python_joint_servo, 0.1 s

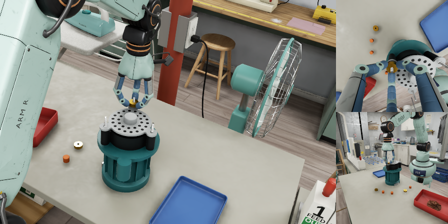R joints 20 20 90 4 60 162, 476 -171 216, 1 0 -100, -100 6 -1, 22, tips 0 -19 147, 16 10 147, -17 9 147. Torso joints 248. Base. Camera -286 -227 733, 82 -4 -58, 4 -99 13
arm.servo_j([0.346, 0.350, 1.578, 0.062, 1.054, 2.833])
arm.gripper.move(0.022)
arm.move_thumb(0.000, -0.019, 0.147)
arm.move_index(0.016, 0.010, 0.147)
arm.move_middle(-0.017, 0.009, 0.147)
torso.move(0.248)
base.move(0.000, 0.000, 0.000)

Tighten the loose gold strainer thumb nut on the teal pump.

arm.servo_j([0.345, 0.354, 1.569, 0.058, 1.066, 2.400])
arm.gripper.move(0.026)
arm.move_thumb(0.000, -0.022, 0.147)
arm.move_index(0.019, 0.011, 0.147)
arm.move_middle(-0.019, 0.011, 0.147)
